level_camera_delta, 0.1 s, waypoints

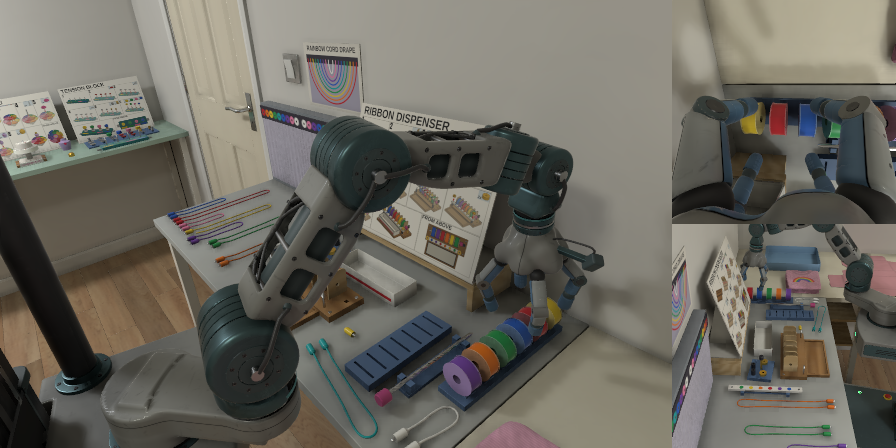R 289 507 615, 8 99 6, -98 7 16, 97, tips 0 -58 158, 58 0 158, 0 58 158, -58 0 158. Base. Camera 605, -4 46 89, 100 9 0

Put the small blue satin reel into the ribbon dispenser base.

R504505499500500500501t500500500i500500500m500500500r500500500 B500500500
